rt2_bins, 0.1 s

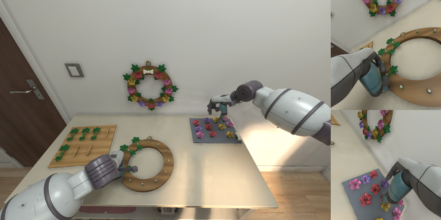R 820 -296 138, 1 1 -100, 87 50 1, 34, tips 21 20 153, 22 95 154, 8 54 93. L 538 214 20, -1 1 -100, -97 -26 0, 7, tips 23 -39 134, 26 -78 136, 9 -54 88. Base. Head 0 38. Camera 195 0 669, 79 0 -62, 0 -100 0

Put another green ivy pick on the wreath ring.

0 128 128 128 128 128 128 183 128 128 128 128 128 128 128 128 128 135 140 134 128 128 139 240 128 128 128 128 128 128 128 128 130 128 128 128 128 128
